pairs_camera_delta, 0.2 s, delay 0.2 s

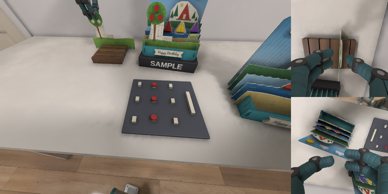R 307 -165 64, 0 64 77, -98 14 -11, 17, tips 0 -18 129, 12 16 131, -12 16 131. L -196 -321 370, 1 60 80, 7 -80 60, 22, tips 0 20 146, 12 -19 147, -12 -19 147. Base. Head 18 50. Camera 219, 0 -64 -77

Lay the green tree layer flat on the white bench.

R: position x=+0 y=+0 z=+0 thumb thumb_x=+0 thumb_y=+1 thumb_z=+1 index index_x=+0 index_y=+0 index_z=+0 middle middle_x=+0 middle_y=+0 middle_z=+0 | L: position x=+0 y=+0 z=+0 grip=-18 thumb thumb_x=+0 thumb_y=-10 thumb_z=+0 index index_x=+0 index_y=+8 index_z=+0 middle middle_x=+0 middle_y=+10 middle_z=+0
